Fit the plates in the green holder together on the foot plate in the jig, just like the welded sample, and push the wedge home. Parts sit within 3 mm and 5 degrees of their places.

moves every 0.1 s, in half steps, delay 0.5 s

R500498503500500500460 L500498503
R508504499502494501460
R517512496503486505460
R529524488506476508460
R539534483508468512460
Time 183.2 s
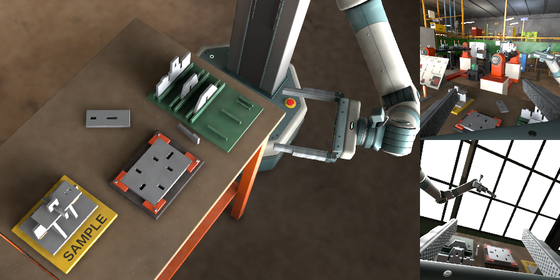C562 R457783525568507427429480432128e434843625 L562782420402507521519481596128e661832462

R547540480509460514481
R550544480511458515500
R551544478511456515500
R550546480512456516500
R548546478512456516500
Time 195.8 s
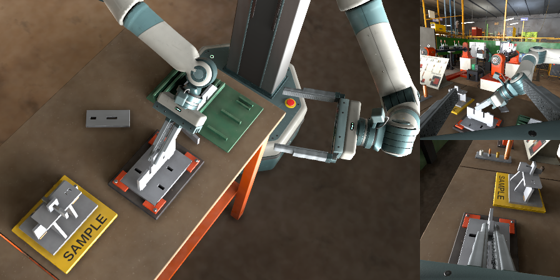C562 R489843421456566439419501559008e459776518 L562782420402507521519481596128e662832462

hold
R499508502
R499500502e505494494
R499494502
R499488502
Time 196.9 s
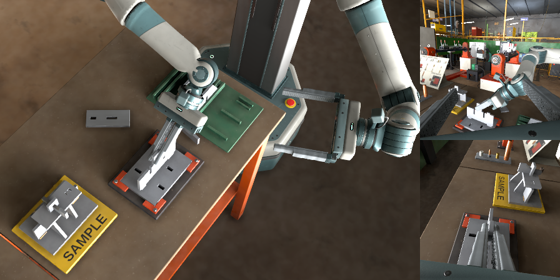C562 R490843420455566440420500560008e460775518 L562782419402507521519481596128e661832462

hold
R499494504
R498496506
R498500506
R499502504
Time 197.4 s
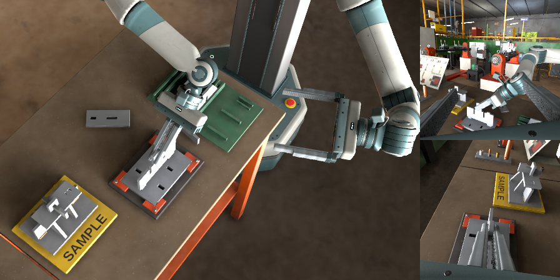C562 R489843420456567440420500560008e460775518 L562782420402507521519481596128e662832462

R503502503
R506500500
R508500499
R508500499
R507496498
R504496501
R502502504
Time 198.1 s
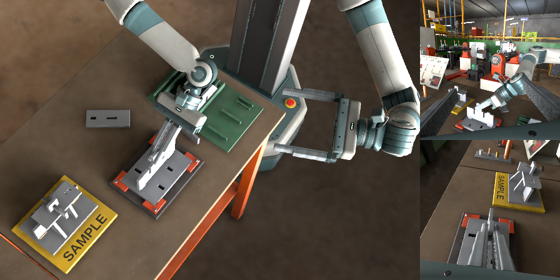C562 R489843420456567440420500560008e460775518 L562782420402507521519481596128e661832462

R499506504
R499506504498500499500
hold
hold
hold
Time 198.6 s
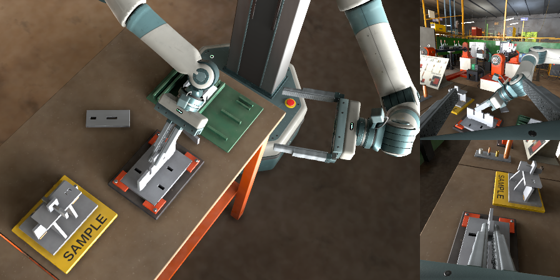C562 R490844420455567441420499560008e461776517 L562782420402507521519481596128e661832462

R500502503498500499518
hold
hold
R499500504500500500500
R500494506
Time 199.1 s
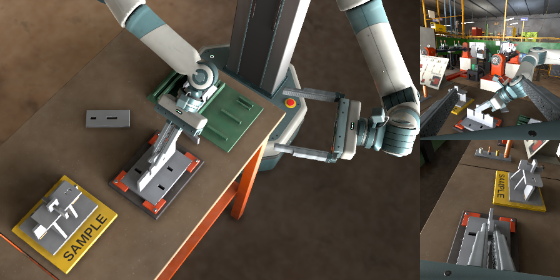C562 R490845420455566440420499560008e461777517 L562782420402507521519481596128e662832462

R508478515
R516456527
R530432545
R539420561501500498512e496446505
R554434582505500497500e495452506
R560460598507500495500e500462503
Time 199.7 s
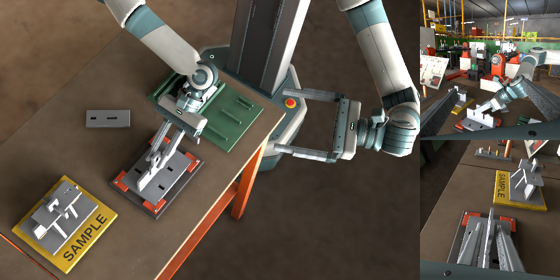C562 R490846420455566440420500560026e460777518 L562782420402507521519481596128e661832462

R565490611509500492500
R567508617511502494500
R569518619512502492500
R570522620512502492500
R570522620512500492500e519512487
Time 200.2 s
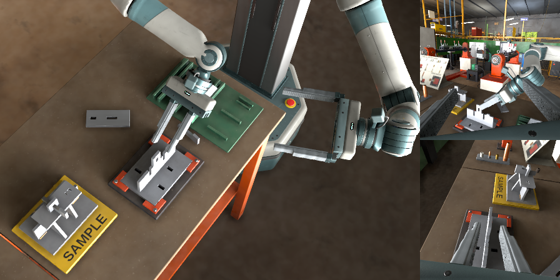C562 R497833431456568441420500559038e459768519 L562782420402507521519481596128e661832462

R569522622512500492500e530482484
R569522622512500492500e541458480
R567522620512500492500e548454478
R567524617514502491500e550468477
R563522611512502492500e555464477
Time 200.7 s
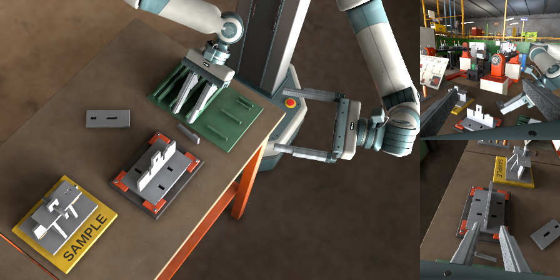C562 R511835454460574446420501560038e460769518 L562782420402507521519481596128e661832462

R550518592511502494500e550472480
R537514570510500495500e539482486
R523508544e521496492
hold
R504500511
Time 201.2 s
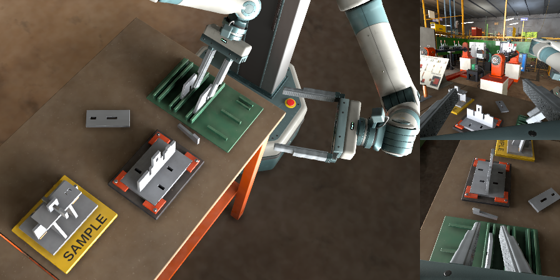C562 R525840478465580451420501560038e469762514 L562782420402507521519481596128e661832462

hold
hold
hold
R498516499
R494536495
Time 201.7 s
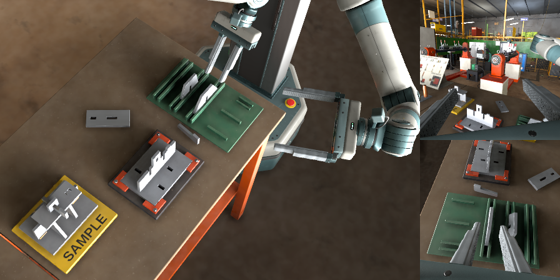C562 R531842489467583455420500560038e474759512 L562782420402507521519481596128e661831462

R491554489
R489562488
R491556489
R492546493
R495530496
R496520499
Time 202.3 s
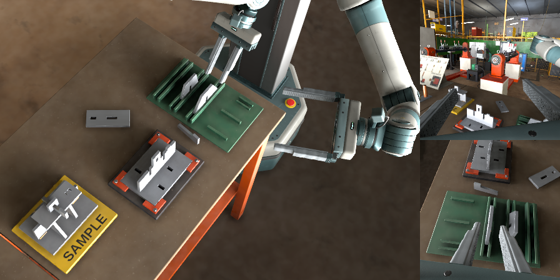C562 R531846488467583455420500560038e474763512 L562782420402507521519481596128e661831462

hold
hold
hold
R500498503498500499462
hold
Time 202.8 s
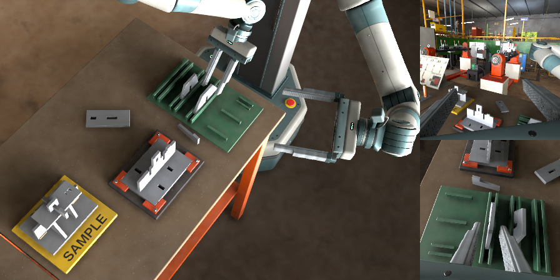C562 R529855486467583455420500560038e473769511 L562782420402507521519481596128e661831462

hold
hold
hold
hold
R500472503e500476503
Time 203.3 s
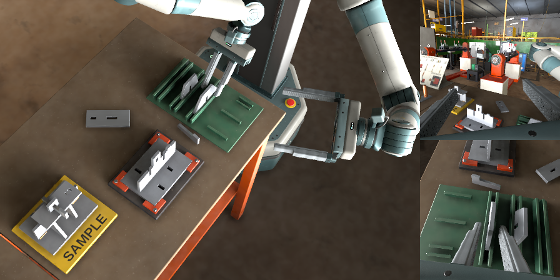C562 R529857486467583455420500560020e473770511 L562782420402507521519481596128e661831462

R498446499e498454506
R490418481499492502500
R483406459499482502500
R470416428499470502500
R461430405500462500500
R454444388498456499500e424460556
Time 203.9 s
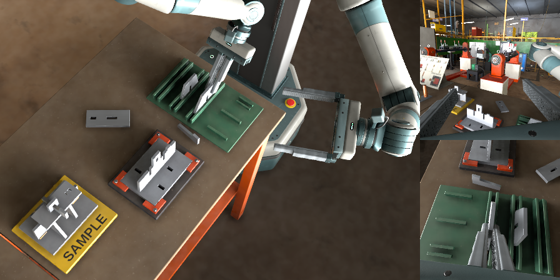C562 R529855486467583455420501560008e472770512 L562782420402507521519481596128e661832462

R453448381497454500500e428470554
R452450378497452500500e437476551
R453450381497452500500e449484543
R451452380497452500500e457490537
R451452380497452500500e468494528
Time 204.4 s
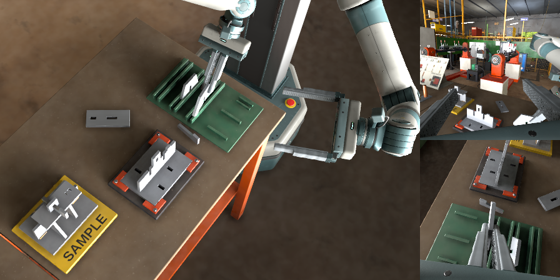C562 R525840473475584451411500545008e464757518 L562782420402507521519481596128e661831462

R451452380496452499500
R453450381494454500500
R453452384494454500500
R451454386497454500500
R452460394497452500500
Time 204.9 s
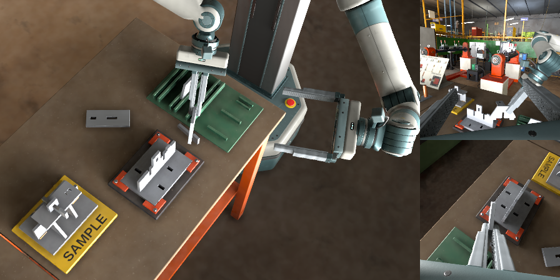C562 R514830446495584446400500510008e450751529 L562782420402507520519481596128e661832462

R453466405496452499500
R453480427496452499500
R450492448496452499500
R449508476496452499500
R449522501497452500500
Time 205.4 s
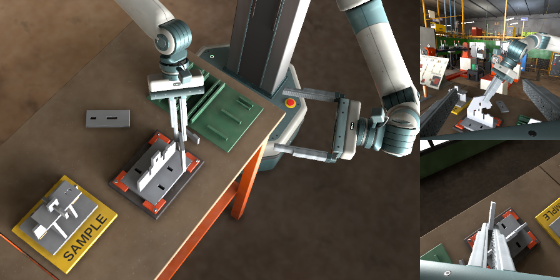C562 R505822424511584447402500480008e448753529 L562782420402507520519481596128e662832462

R449536522497454500500
R449546537497454500500
R451554547497454500500
R452558548497458500500
R464558538500468500500
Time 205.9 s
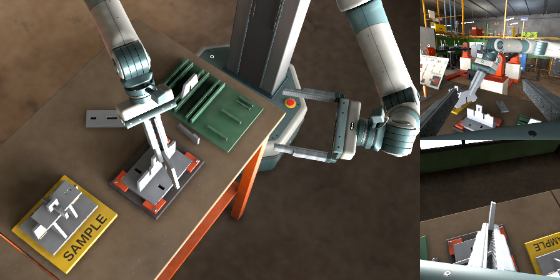C562 R494821411531583454417501445008e451767525 L562782420402507521519481596128e662832462

R479550524
R491532513500492500500
R499516507
hold
hold
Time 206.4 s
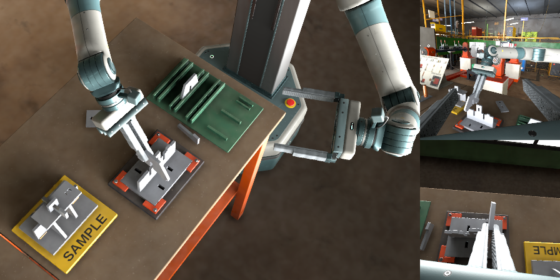C562 R485831418543583464436500423008e447776527 L562782420402507521519481596128e662832462

hold
hold
R499504504
R500516503
R500530503
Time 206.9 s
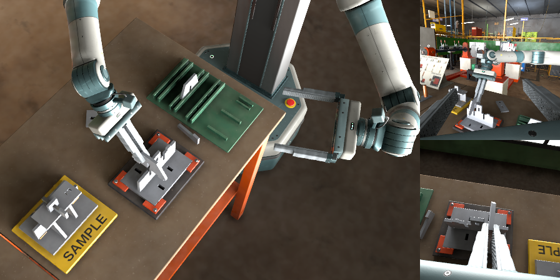C562 R483837420544583467440500420008e447781528 L562782420402507521519481596128e662832462

R500538503
R497540503
R497536503497500500500
R499526502
R500516503
R500506506
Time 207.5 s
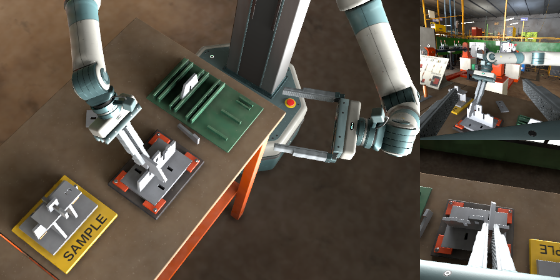C562 R483842420544583467440500420008e447784528 L562782420402507521519481596128e662832462

R502500507
R503498508
hold
R503498508
R502500507
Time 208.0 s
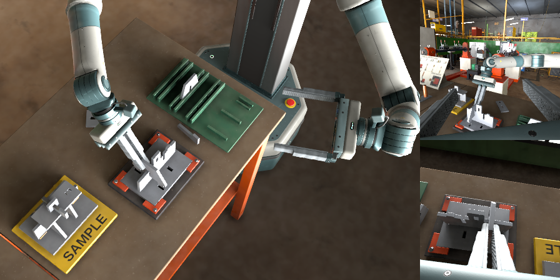C562 R483847420544583467440500420008e447787528 L562782420402507521519481596128e662832462

R502504504
R500506503
hold
R500500503
hold
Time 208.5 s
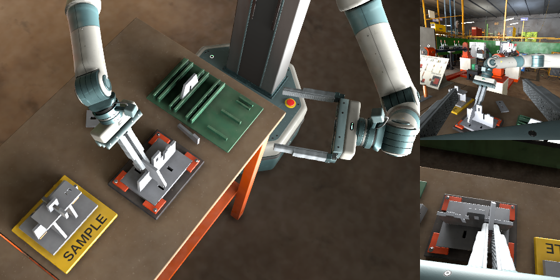C562 R483848420544583466440499420008e446787529 L562782420402507521519481596128e662832462

hold
R500506503
R500516503
R500522503
R500520503
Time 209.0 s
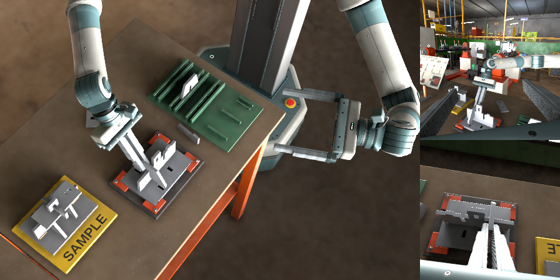C562 R483849420544583466440499420008e447788528 L562782420402507521519481596128e662832462

R500516503
R500512503
R500512503500500500500
hold
hold
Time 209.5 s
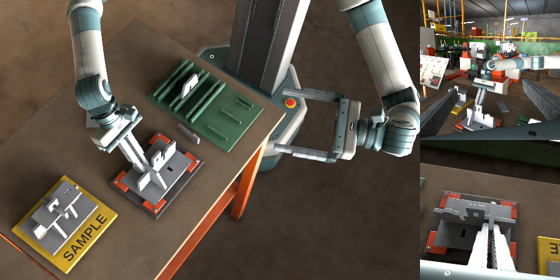C562 R483853420544583466440499420008e448790528 L562782420402507521519481596128e662832462

hold
R502500504500500500518
hold
hold
hold
R495484506
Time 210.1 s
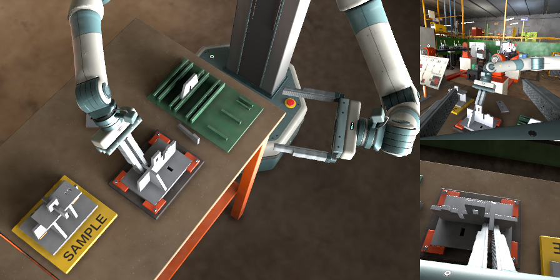C562 R483855420544583466440500420008e448791528 L562782420402507521519481596128e662832462

R487462512
R479428518
R471400527
R476394540500508500512
R492414557500520500500e437436557
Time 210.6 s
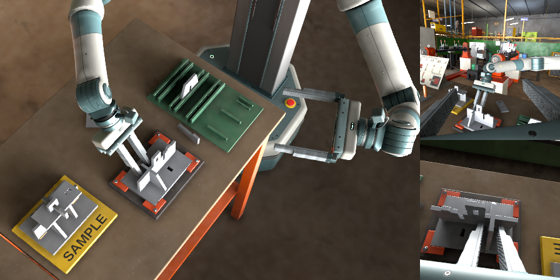C562 R483855420544583467440500420026e448791528 L562782420402507521519481596128e662832462

R513444570500534500500e431444570
R532474579500542500500
R544494581501546498500
R549504580500548497500
R549506580500548497500
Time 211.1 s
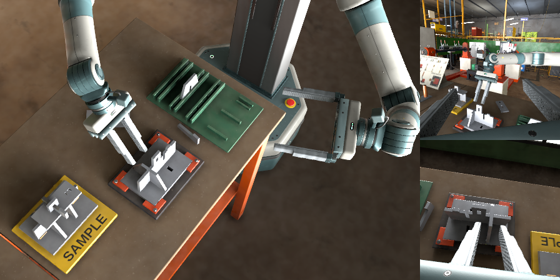C562 R479840424543583465438499421038e442784532 L562782420402507521519481596128e662832462

R549506580500548497500
R548506582500548497500
R548506582500548497500
R546508581501548498500
R545508579501550498500
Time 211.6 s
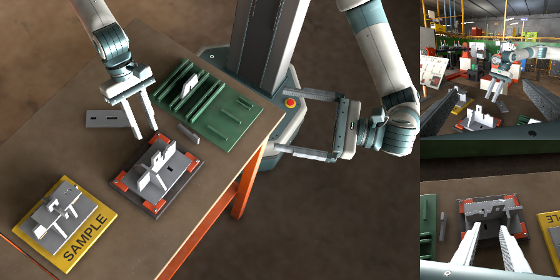C562 R487836441528583453415498447038e428771548 L562782420402507521519481596128e662832462

R545508579501550498500
R546506581498550499500
R546506581498550499500
R545506582500550500500e542514443
R545506582500550500500e548510436
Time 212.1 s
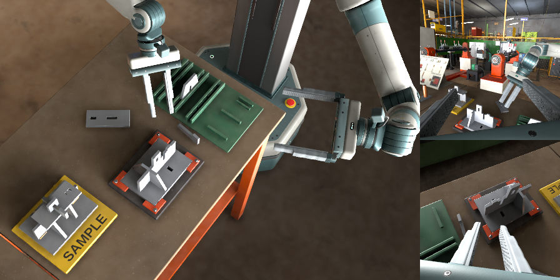C562 R496838457511583446402499478038e427767550 L562782420402507521519481596128e661832462

R544506584500550500500e559512430
R545508585500550500500e566516425
R545508585500550500500e574522421
R545508585500548500500e590510419
R544508584502548501500e595480419
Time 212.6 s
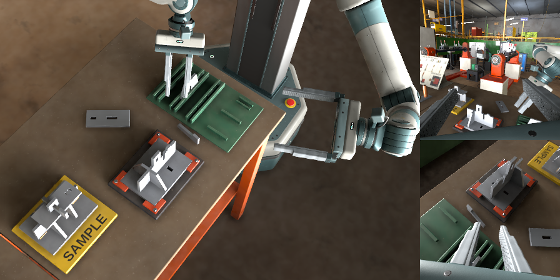C562 R506839473492583445401500513038e433770541 L562782420402507521519481596128e661832462

R538508575502542501500e597456428
R529504560502534501500e590444443
R520504544502524501500e566454462
hold
hold
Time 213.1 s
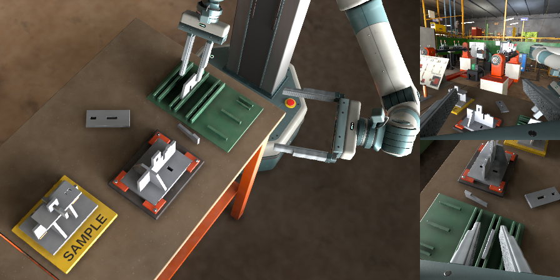C562 R515841490475583450411501546038e449772526 L562782420402507521519481596128e661832462

hold
hold
hold
R498516499e503492500
R494536495e507488498
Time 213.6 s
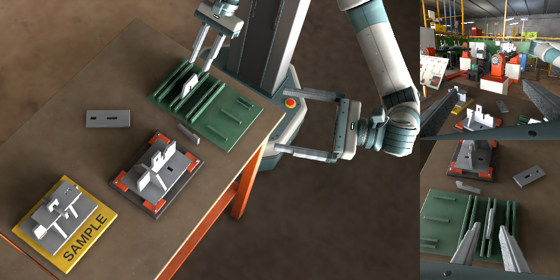C562 R519842498466583455420500560038e461764518 L562782420402507521519481596128e661831462

R491554492e503506497
R489560488e497522497
R489556491
R491546492
R495532496
R497518497
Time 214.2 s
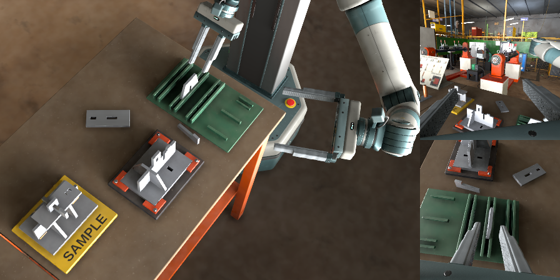C562 R519845497466583455420500560038e462763518 L562782420402507521519481596128e661832462

hold
R499504502
hold
R499500504500500500462
hold
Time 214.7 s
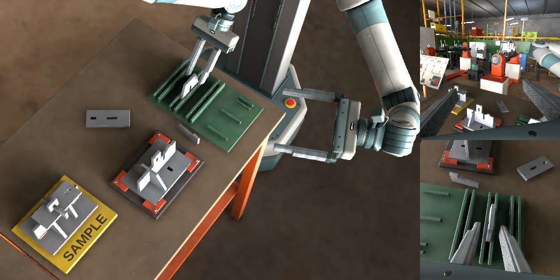C562 R517856495466583455420500560038e462769517 L562782420402507521519481596128e661832462

R500498503
hold
hold
hold
R500472503
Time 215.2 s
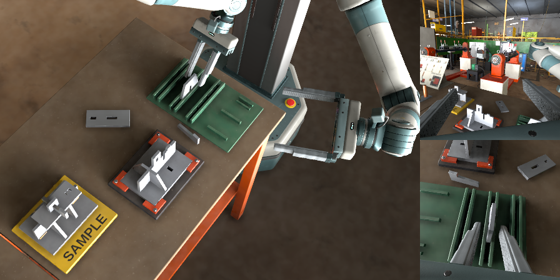C562 R517857495466583455420500560020e462770517 L562782420402507521519481596128e661832462

R499446502498498499500
R492420488498490499500e472430526
R487412473500480500500e461418538
R481428454500468500500e448426550
R479450442499460502500e436448555
R474468435497454500500e432466563
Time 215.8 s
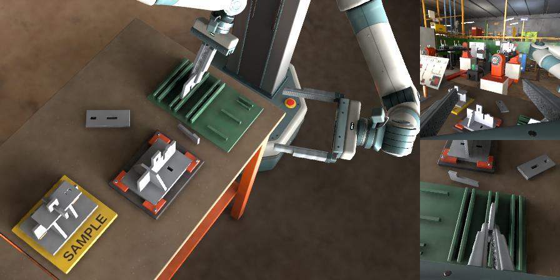C562 R517855495466583456420500560008e461767518 L562782420402507521519481596128e661832462

R473474431497452500500e430476564
R471476432497452500500e435480565
R471476432497452500500e439482564
R473476434499452502500
R473476434500452500500
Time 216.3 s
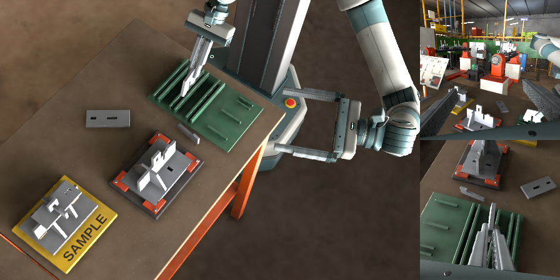C562 R514842487475583451410500544008e451754527 L562782420402507521519481596128e661832462

R473478434498452499500
R473478434498452499500e467486543
R473478437497452500500e478484534
R473476437497452500500e486482525
R473476437497452500500e494484516
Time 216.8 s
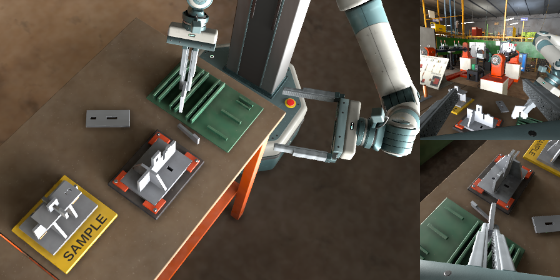C562 R509838472493583445401500511008e439750539 L562782420402507521519481596128e661832462

R473476437497452500500
R472476435497452500500
R472474435496452499500
R472474435496452499500
R472476438497452500500
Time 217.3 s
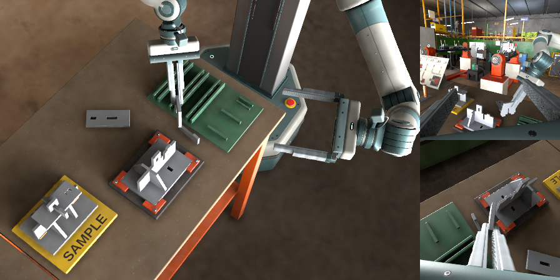C562 R504834459513584447403500477008e435747546 L562782420402507521519481596128e661832462

R471476440497452500500
R474482442497452500500
R477504448496454499500
R481532454496460499500
R485548471497474500500
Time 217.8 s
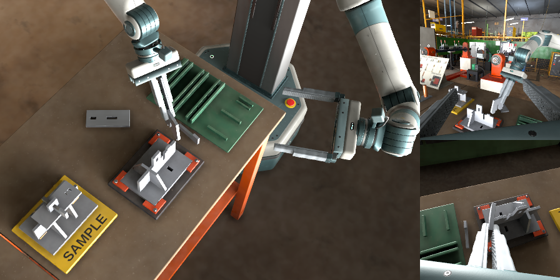C562 R498830445530584454416500446008e434752545 L562782420402507520519481596128e662832462

R492550485497486500500
R495534496
hold
hold
hold
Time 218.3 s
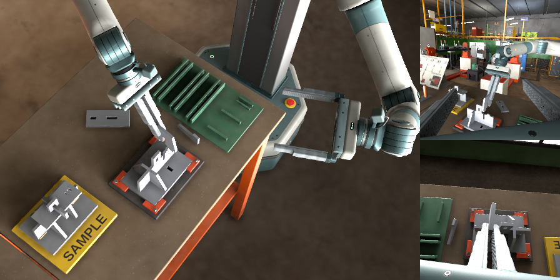C562 R493830434542583465436500424008e437765538 L562782420402507520519481596128e662832462

hold
R500508503
R500518503
R500532503
R499538502
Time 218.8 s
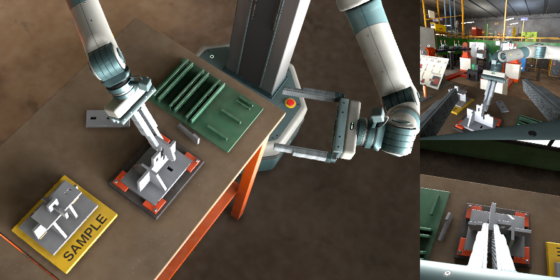C562 R492837432544583466440499420008e438771536 L562782420402507521519481596128e662832462

R499540502
R499538502
R497528503
R497516503
R499506504
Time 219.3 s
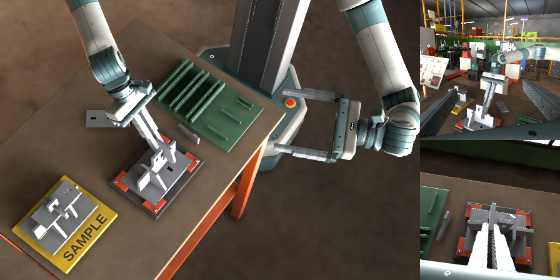C562 R492842431544583467440499420008e438774535 L562782420402507521519481596128e662832462

R500502506
R502500507
R503500508
R505498507
R503500505
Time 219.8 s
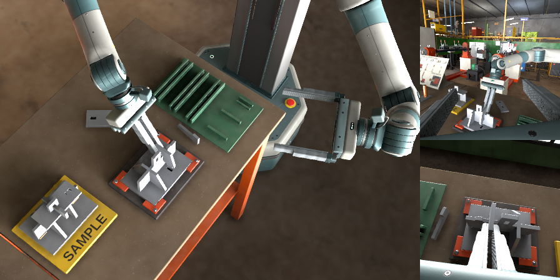C562 R492848431544583467441500420008e439777535 L562782420402507521519481596128e662832462

R502502504
R500506503
hold
hold
hold
